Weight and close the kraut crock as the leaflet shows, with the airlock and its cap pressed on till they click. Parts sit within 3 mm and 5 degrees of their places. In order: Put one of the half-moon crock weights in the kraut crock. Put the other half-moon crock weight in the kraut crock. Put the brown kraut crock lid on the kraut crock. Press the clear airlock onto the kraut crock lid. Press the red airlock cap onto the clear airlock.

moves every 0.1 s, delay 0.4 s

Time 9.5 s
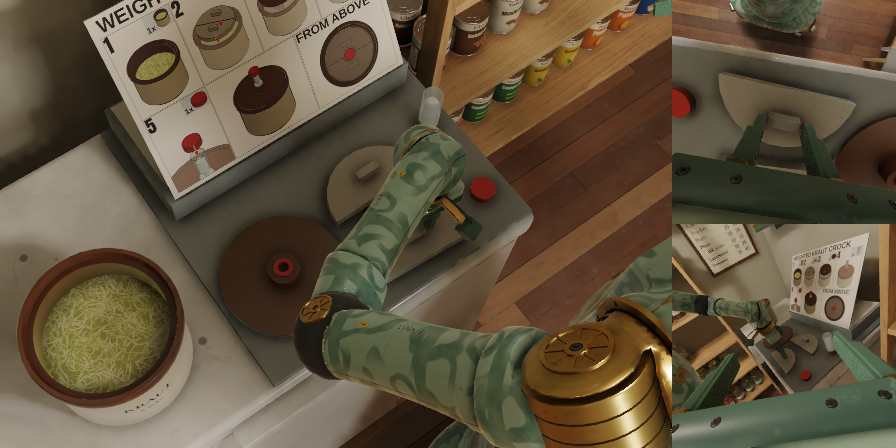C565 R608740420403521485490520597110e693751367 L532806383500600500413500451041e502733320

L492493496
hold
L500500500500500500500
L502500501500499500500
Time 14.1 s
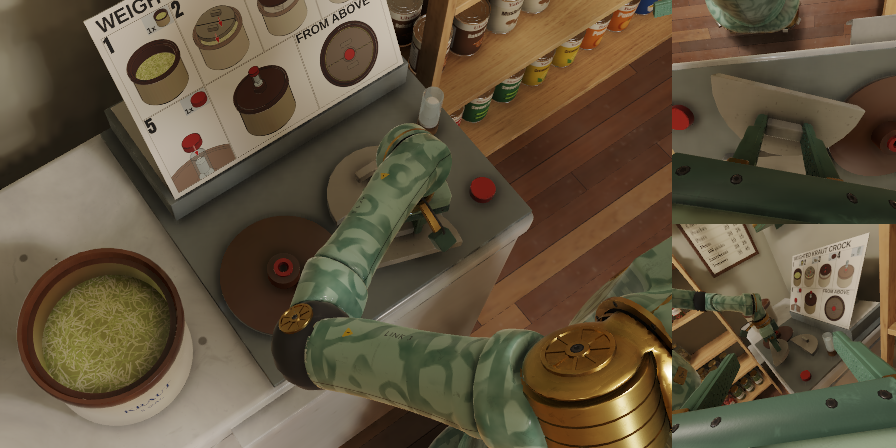C565 R608740420403521485490520597110e693751367 L526801380500600501403500475040e497730316

L480483490500519501500
L480484490499518500500
L480485489499518500500
L480485489500519500500
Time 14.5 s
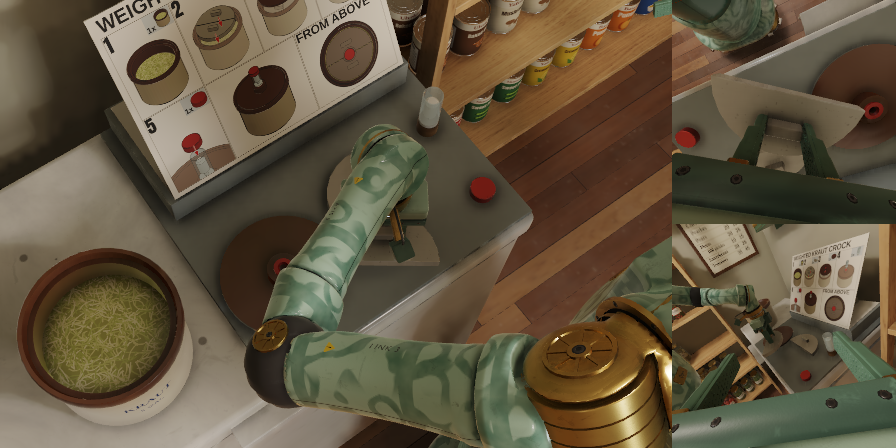C565 R608740420403521485490520597110e693751367 L518794375500600501400500505040e491725310

L480485489500519500500
L479485488500518501500
L479486488500518501500
L479487488500519500500
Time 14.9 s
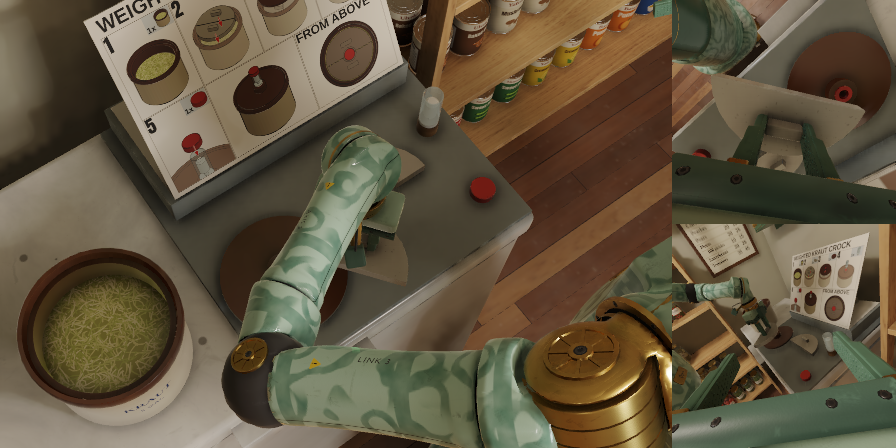C565 R608740420403521485490520597110e693751367 L509787371500600500406500533040e486719304

L478487488500519500500
L478487489500519500500
L479487488500519500500
L478488488500518501500
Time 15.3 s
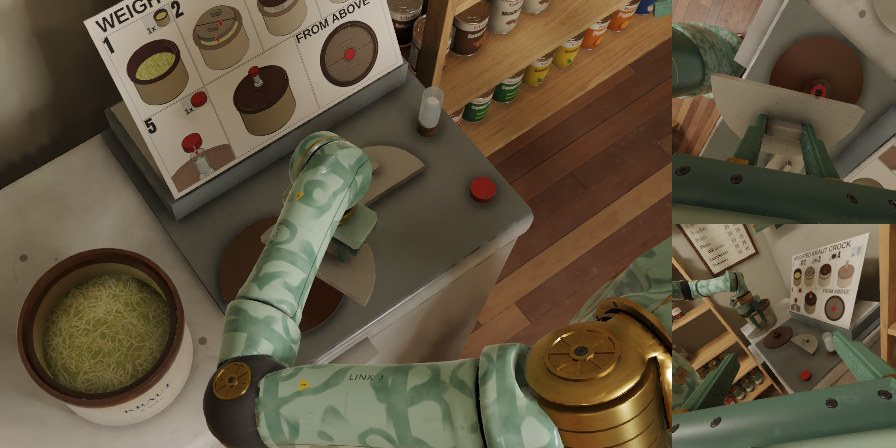C565 R608740420403521485490520597110e693751367 L500782366500600501419499558040e483714297

L478488488500518501500
L478489488500519500500
L478489488500519500500
L478490488500519501500
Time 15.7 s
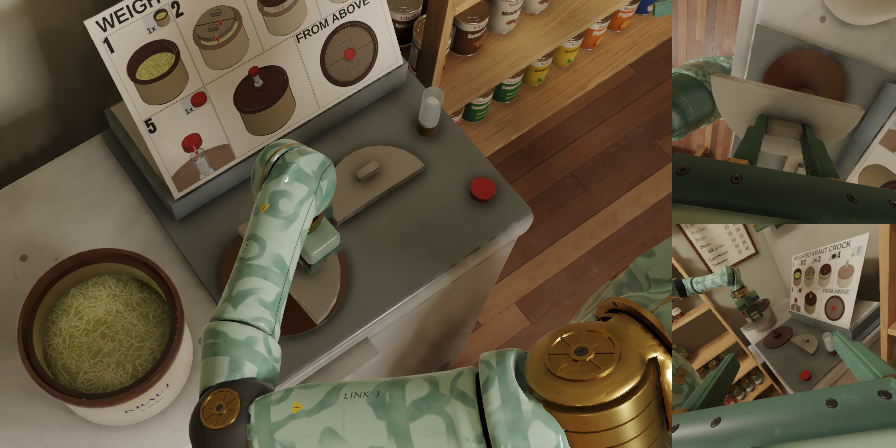C565 R608740420403521485490520597110e693751367 L490777360500600501439500579040e481709290

L478490488500519501500
L477490487500518500500
L477491487500518500500
L477492488500519501500
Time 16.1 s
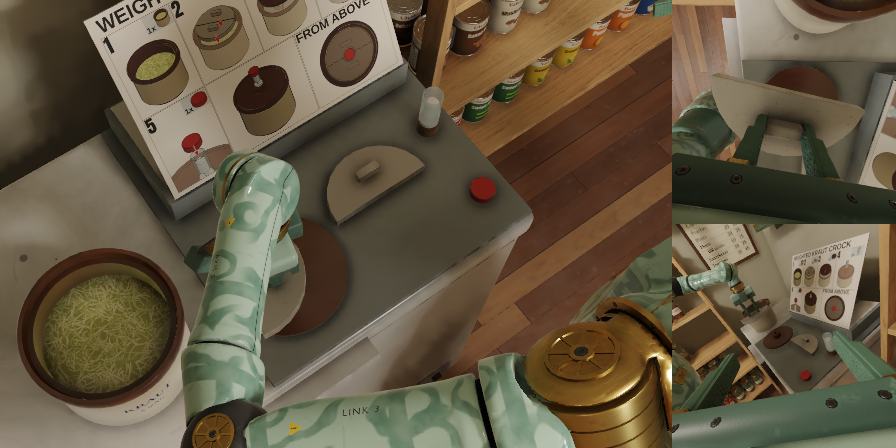C565 R608740420403521485490520597110e693751367 L481773355500600501465500594040e480705284

L478493487500519501500
L478493487500518501500
L477493487500518501500
L477494487500519500500
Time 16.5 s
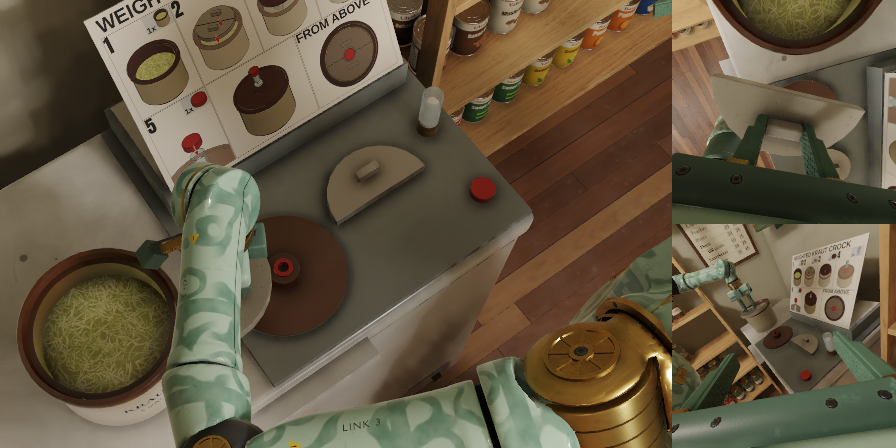C565 R608740420403521485490520597110e693751367 L470769350500600500493500600040e479702279

L476495487500519500500
L476497487500519501500
L477498487500519501500
L477499487500519500500
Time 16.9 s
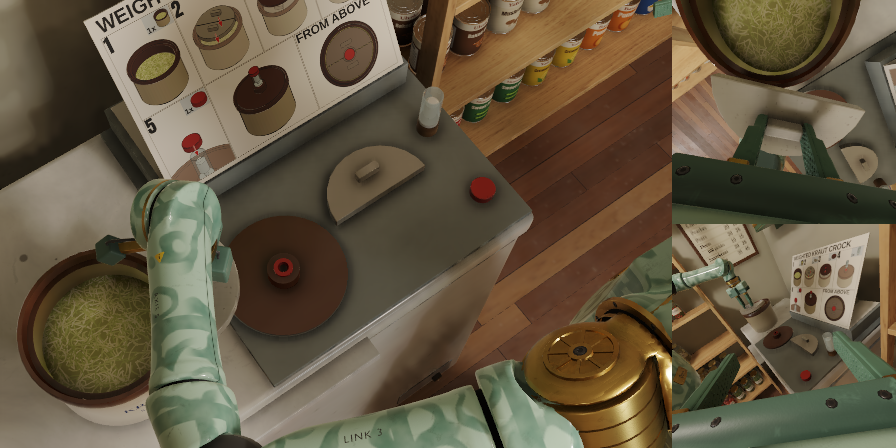C565 R608740420403521485490520597110e693751367 L460767344500600500521500598040e480700275

L477500487500519500500
L477501488500519501500
L478503488500518501500
L479505488500517501500
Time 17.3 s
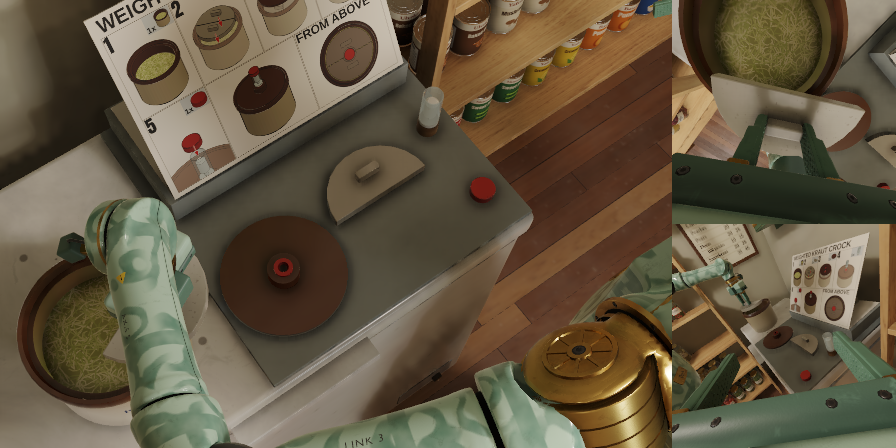C565 R608740420403521485490520597110e693751367 L450767338500600500549500587040e480699273

L482505490500516501500
L487503493500512501500
L492501495500507501500
hold
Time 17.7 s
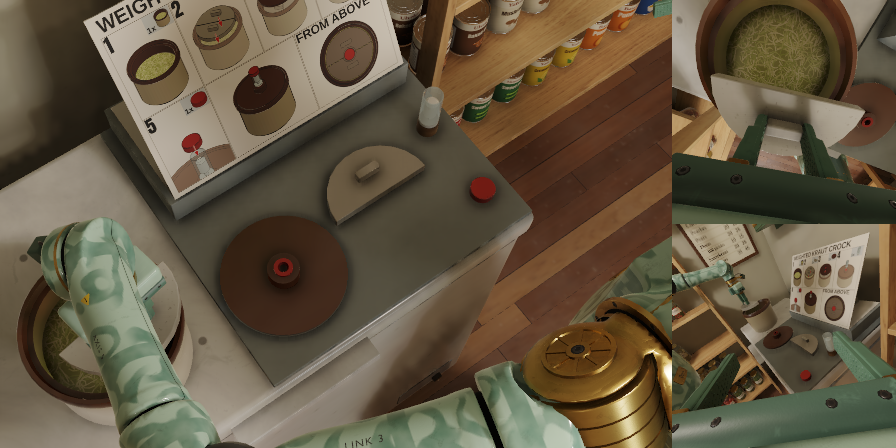C565 R608740420403521485490520597110e693751367 L440769333501600500571500570040e480700274

hold
L501497500500500500500
hold
L500499500
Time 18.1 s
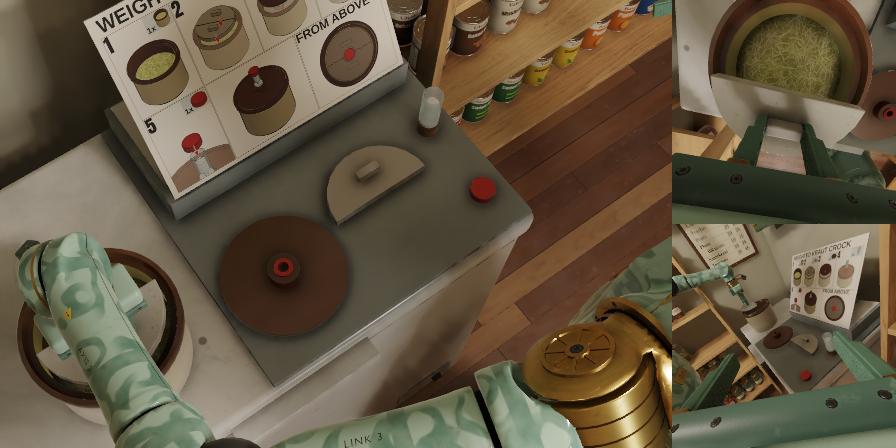C565 R608740420403521485490520597110e693751367 L435771330500600500581500558040e480701275

L498502501
L497506501
L498509501
L500511500
L501513500
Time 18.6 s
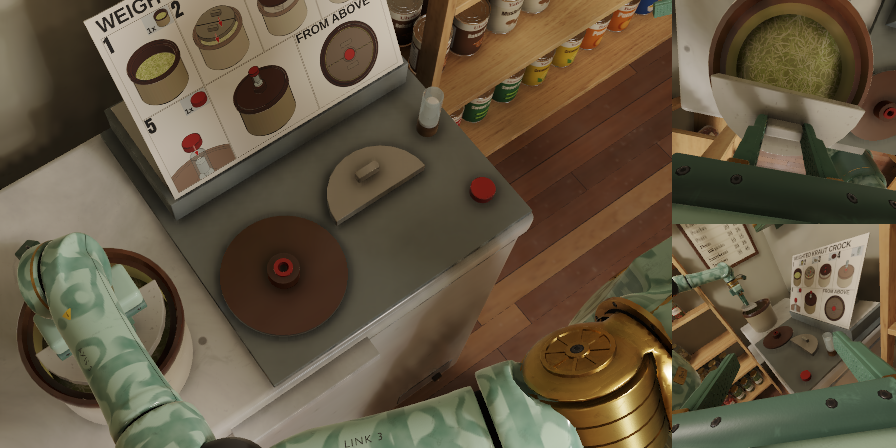C565 R608740420403521485490520597110e693751367 L434771330500600500581500558040e480701275

L501516500
L500519500
L500521500500500501500
L501518499
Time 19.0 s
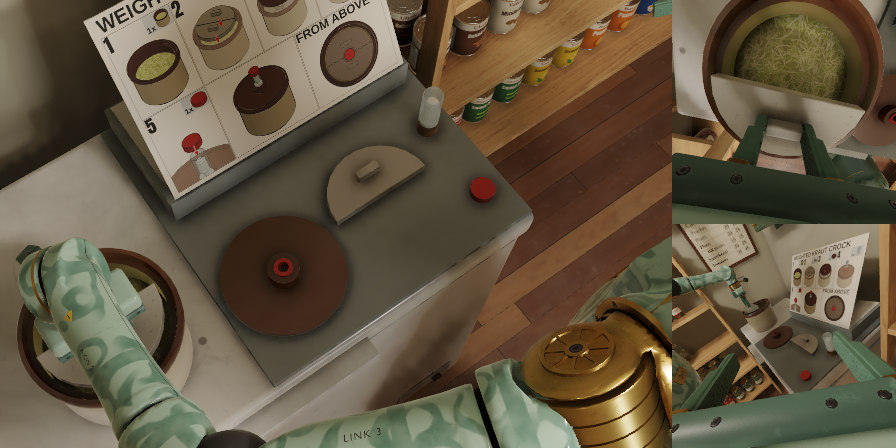C565 R608740420403521485490520597110e693751367 L434776330500600500581500558040e480703277

L501511499
L501504500
hold
hold
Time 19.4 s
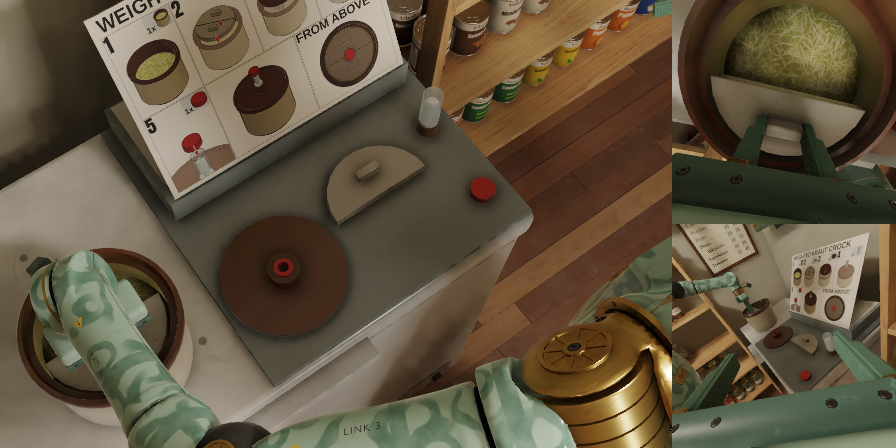C565 R608740420403521485490520597110e693751367 L433786330499600500581501558040e481708280

hold
hold
hold
L501497500
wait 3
L500500499
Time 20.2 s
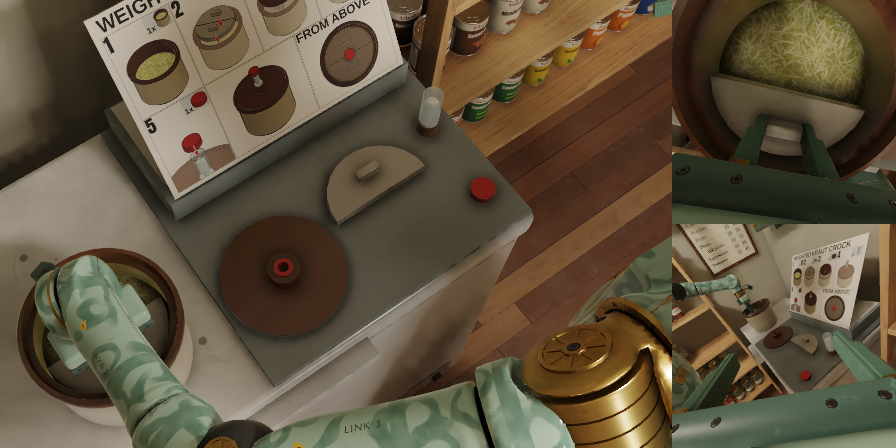C565 R608740420403521485490520597110e693751367 L434788330499600500581501558040e481709281

L501502499
L501502499
L501502500500500500518
hold
hold
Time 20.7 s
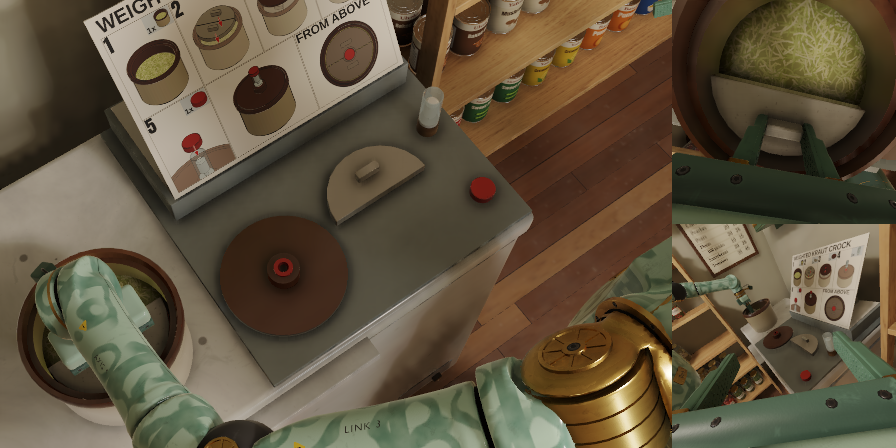C565 R608740420403521485490520597110e693751367 L434788330499600500581501558040e481709281

L500501500
hold
hold
hold
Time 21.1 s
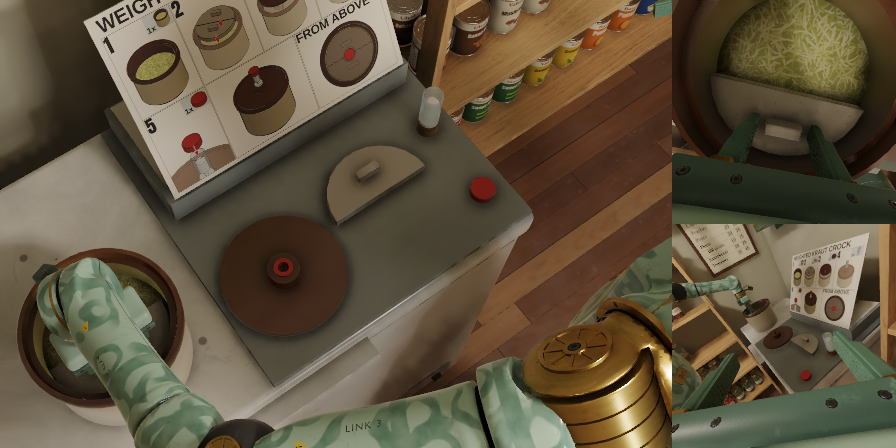C565 R608740420403521485490520597110e693751367 L434789330499600500581501558058e482710281

L501493500
L501485501
L506474505502500501500
L513468511504500503500
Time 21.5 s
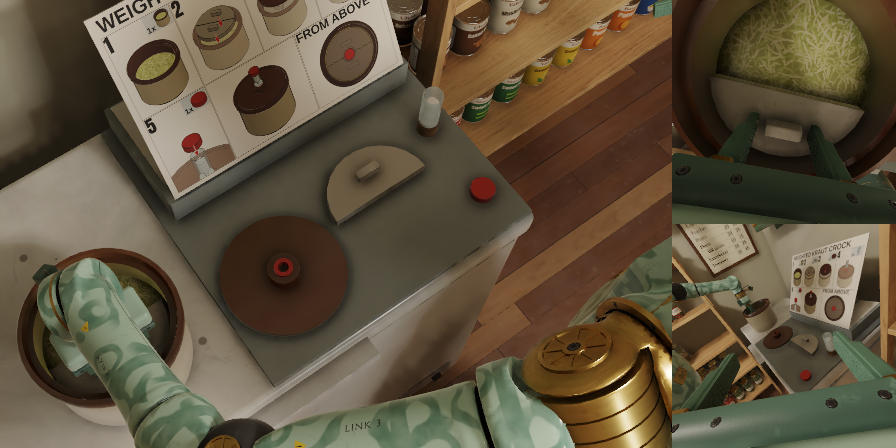C565 R608740420403521485490520597110e693751367 L434790330499600500581501558058e482710281

L523469521507500504500
L532475529508500505500e499484485
L538485534508500505500
L540492536508500505503
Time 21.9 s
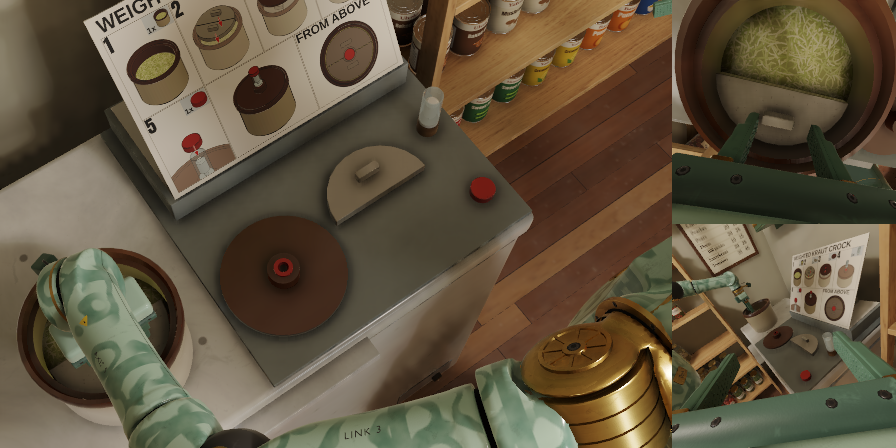C565 R608740420403521485490520597110e693751367 L436782332498600502581501558058e481707278

L541498536509500505500
L541502536509500505500
L541505536508500505500
L540507537508500506503
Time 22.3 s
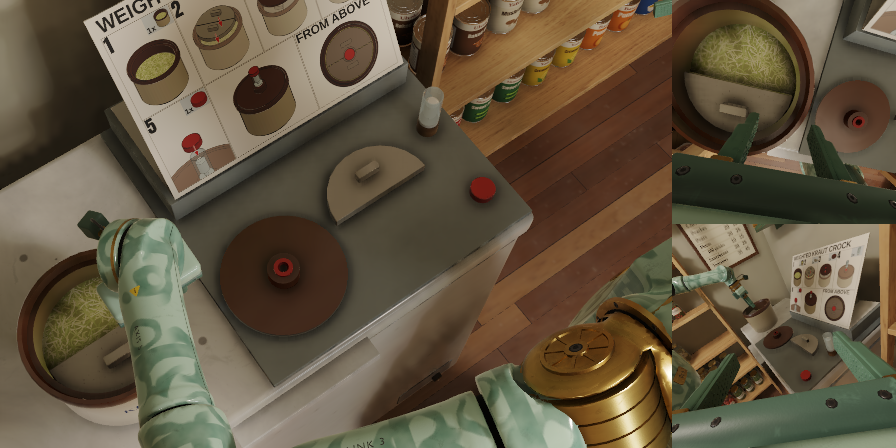C565 R608740420403521485490520597110e693751367 L450773345489599513581501558060e481701272

L540509537509501506500
L539510535509501505500
L539512534509500505500
L539514534509500506500
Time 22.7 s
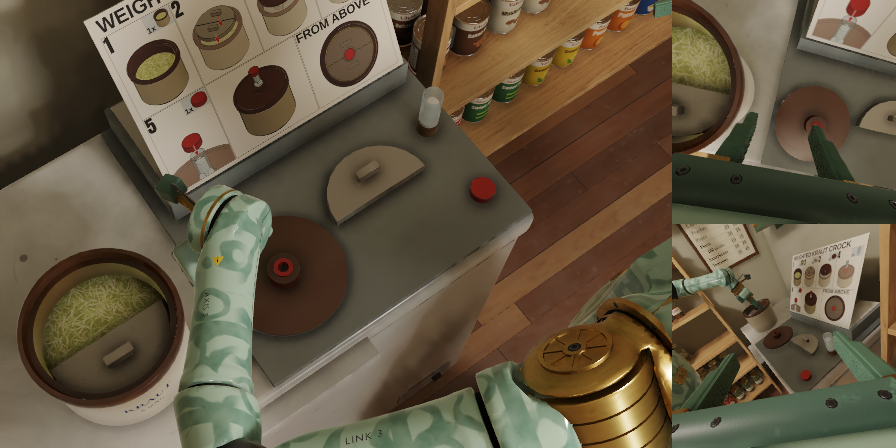C565 R608740420403521485490520597110e693751367 L467774361481595525581501559064e481705275

L538516534508500506500
L538518534508500506503
L537520533509500506500
L537522532509500506500
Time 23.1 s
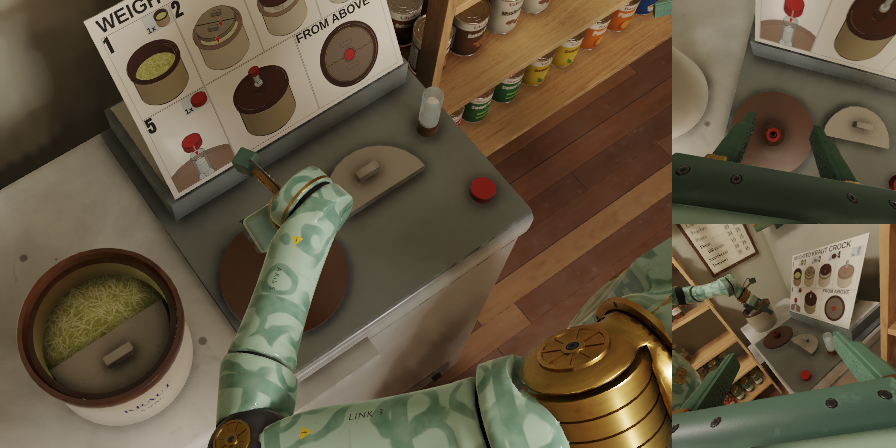C565 R608740420403521485490520597110e693751367 L484779377473589538581500558064e484716285

L535525531509500507500
L533528529508500507500
L528530525508500506500
L523529519507500505500
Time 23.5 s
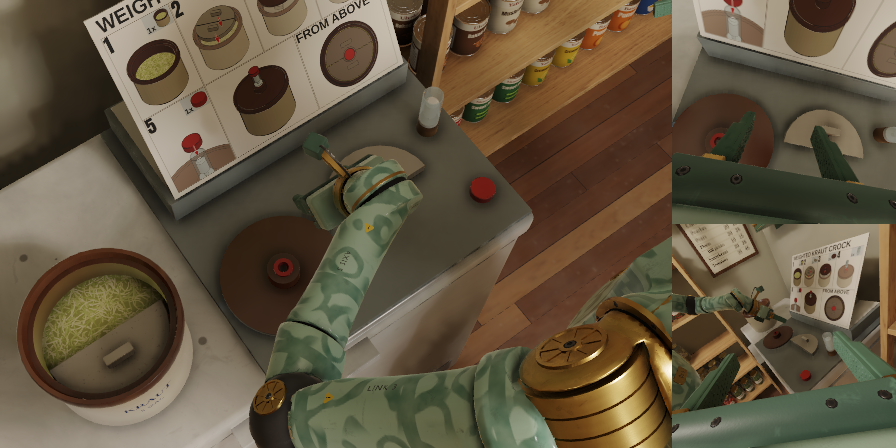C565 R608740420403521485490520597110e693751367 L500787392465580548581500559067e492730297

L516523513505501504500
L509515507503501502500
L503507502
hold
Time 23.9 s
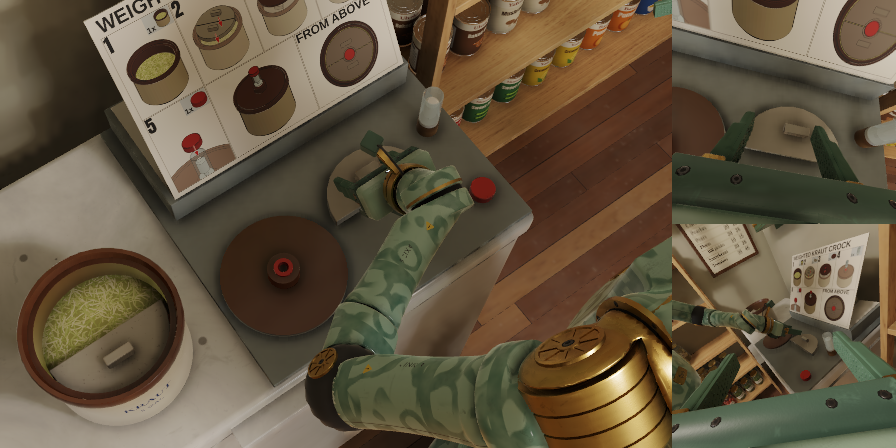C565 R608740420403521485490520597110e693751367 L514799405458570557581500559067e506742308

hold
hold
hold
hold
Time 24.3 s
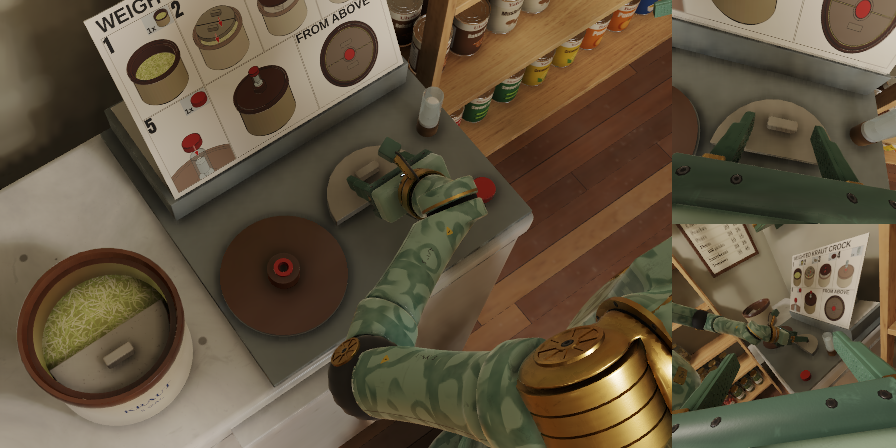C565 R608740420403521485490520597110e693751367 L517804408457567560581500558067e512745312

L499501500
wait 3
L499502502
L498506504
L497509506
